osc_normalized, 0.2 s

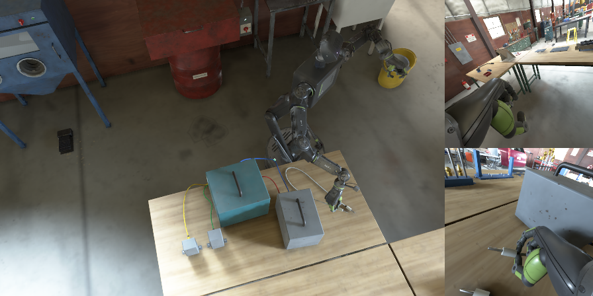R 583 -529 62, 38 -6 -92, -15 -99 0, 0, tips 17 35 106, 22 53 108, 7 45 63, -10 42 56, -22 42 51. L 401 299 337, 34 -24 -91, -91 -33 -26, 15, tips 17 -26 107, 17 -68 108, 6 -43 75, -10 -40 67, -21 -39 59. Base. Camera 668 -1433 2040, -38 34 -86, 74 67 -6

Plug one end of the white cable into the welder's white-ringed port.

[-0.137, 0.028, 0.180, -0.004, -0.062, 0.058, 0.99, 0.005, 0.025, -0.016, 0.009, -0.017, -0.015, 0.000, 0.000, 0.000, 0.000, 0.000, 0.000, 0.000, 0.000, 0.000, 0.000, 0.000, 0.000, 0.000, 0.000, 0.000, 0.69, 0.000, 0.000, 0.000, 0.000, 0.000, 0.000, 0.000, 0.000, 0.000, 0.000, 0.000, 0.000, 0.000, 0.000, 0.000, 0.000, 0.000, 0.000]
